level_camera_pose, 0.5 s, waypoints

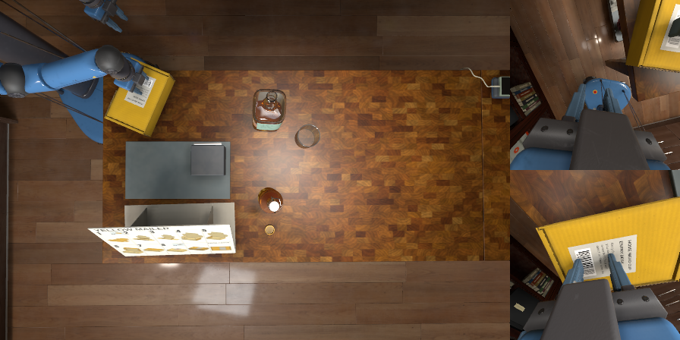R -399 1089 325, 3 100 -1, -40 0 -92, 47. L -459 1052 529, 18 98 -9, -44 0 -90, 35. Base. Camera 1175, 1 100 2, 100 -1 0
R400772331503600499460500408047 L385763382518598491456500410035 B500500500

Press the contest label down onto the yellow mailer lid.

R401766331501600500461501408087 L385763382518598491456500410075
